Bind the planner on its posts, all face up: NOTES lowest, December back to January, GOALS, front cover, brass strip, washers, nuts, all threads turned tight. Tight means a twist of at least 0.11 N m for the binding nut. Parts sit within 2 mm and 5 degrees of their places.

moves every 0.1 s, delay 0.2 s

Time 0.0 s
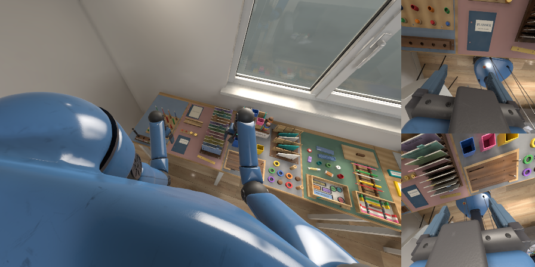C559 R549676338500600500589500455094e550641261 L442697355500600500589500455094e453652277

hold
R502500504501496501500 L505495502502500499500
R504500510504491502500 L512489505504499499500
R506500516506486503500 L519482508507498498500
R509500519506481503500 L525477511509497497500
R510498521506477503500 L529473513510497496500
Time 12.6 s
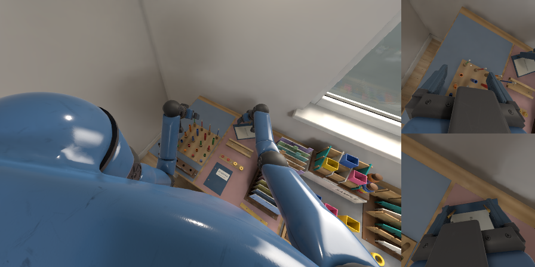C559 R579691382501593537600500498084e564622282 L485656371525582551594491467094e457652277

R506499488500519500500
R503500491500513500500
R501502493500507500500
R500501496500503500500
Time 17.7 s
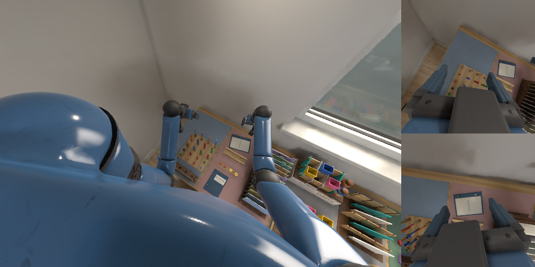C559 R583681365512594533597495477084e561636268 L485656371526582551594491467094e457652277

R518500452492476495460
R518500449491475495460
R519500446491474495473
R519501444491473496500
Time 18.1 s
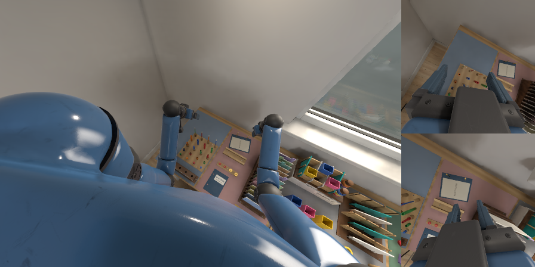C559 R591681342509597524597487518019e563643256 L485656371526582551594491467094e457652277

R519502444491473497500
R518503445491473497500
R518505446492474498500
R516507450492477499500
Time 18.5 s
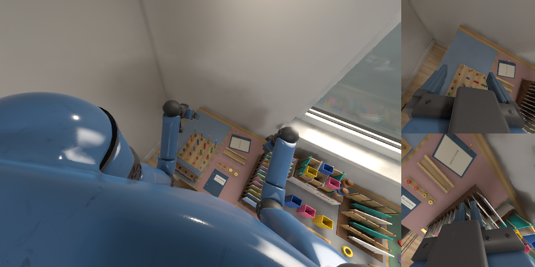C559 R598681320506599515584487553014e563648242 L485655371526582551594491467094e457652277

R515509454491480500500
R512510461491483501500
R509510468492487502500
R506509480495492502500
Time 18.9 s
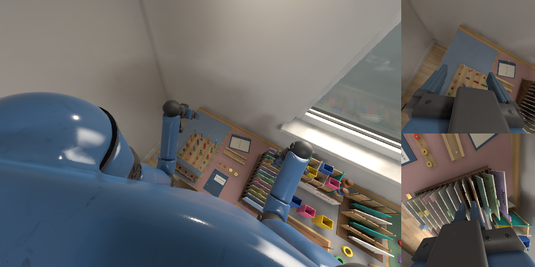C559 R604685300502600505563495577014e562651233 L485655371526582551594491467094e457652277

R503507492
R500504499
hold
hold
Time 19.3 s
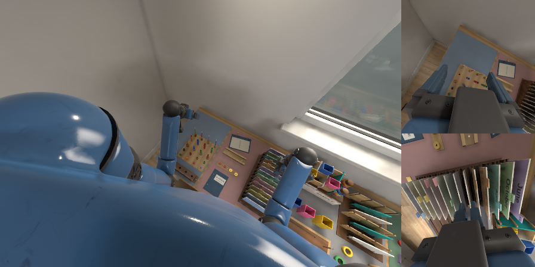C559 R605688295499600500557500582014e561651231 L485655371525582551594491467094e457652277

hold
hold
R501506501
R502513501
R501518501
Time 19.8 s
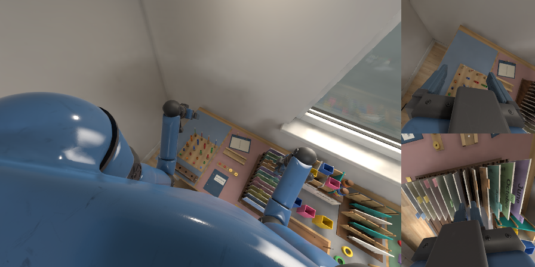C559 R605689295500600500557500582014e562651231 L485655371525582551594491467094e457652277

R500520500
R500516500
R500510500499500499486
R500504500
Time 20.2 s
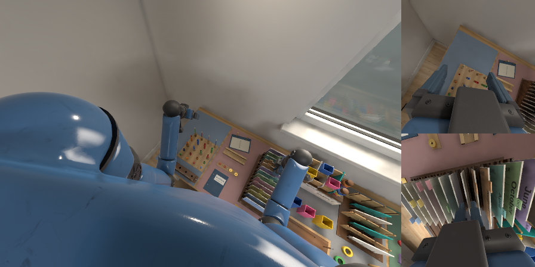C559 R605697295500600500557500582014e561651230 L485655371525582551594491467094e457652277

R499501499500500500500
hold
R500500500
hold
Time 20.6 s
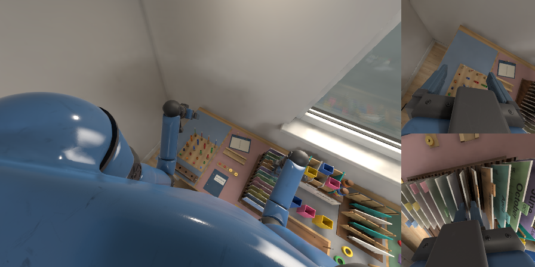C559 R605698295500600500557500582003e561651230 L485655371525582551594491467094e457652277

R500499500
R500494500
R500487500
R500481500
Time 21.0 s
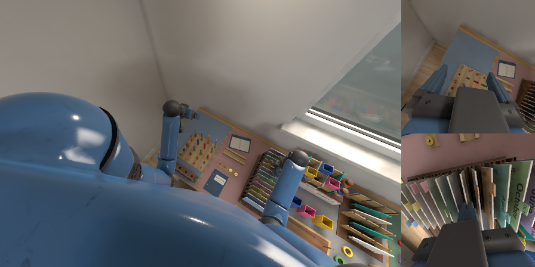C559 R605698295500600500557500582002e561651230 L485655371525582551594491467094e457652277

R497477501501500501500
R485479509506502507500
R472482520511505513500
R465482529512509519500
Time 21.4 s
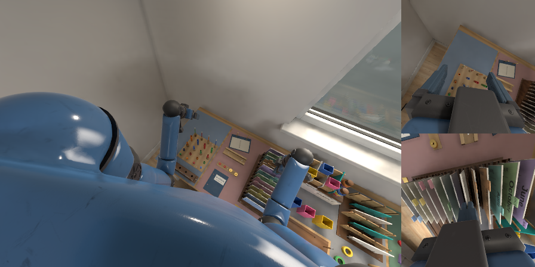C559 R604690296498600502558500582002e561651231 L485655371525582551594491467094e457652277

R462481536512513524500
R464483540511520527500
R468488542511527528500 L500500500
R473496542511532527500
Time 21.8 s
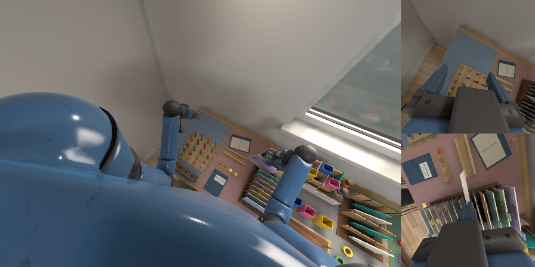C559 R589682310472593522570504571002e563650234 L485655371525582551594491467094e457652277

R478503540510536525500
R482510538509538524500
R486516536509539524500
R489520533509540523500
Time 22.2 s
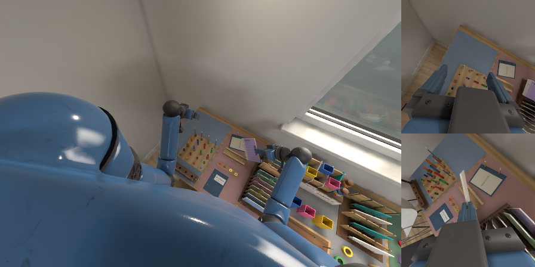C559 R578682330459570558591531526002e559652229 L485655371525582551594491467094e457652277

R492522531509540523500
R494524528510539524500
R496525524510538524500
R499525519511537526500
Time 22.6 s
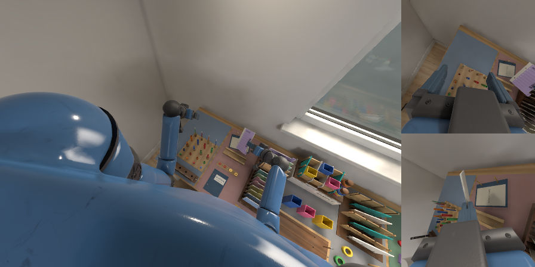C559 R574691344481549585577562482002e553653222 L485655371525582551594491467094e457652277

R500525516512535527500
R501524513513533528500
R502522510513531529500
R503521506512526527500
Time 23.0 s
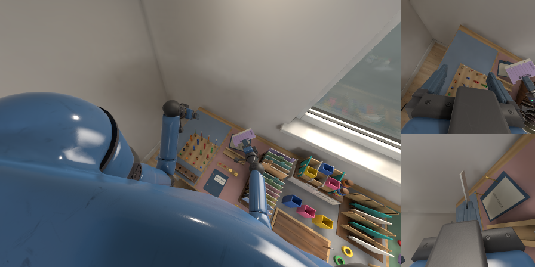C559 R573701352509532594537586466002e553653225 L485655371525582551594491467094e457652277

R502519505510520522500
R501513504505511512500
R502507503501503504500
R502504501
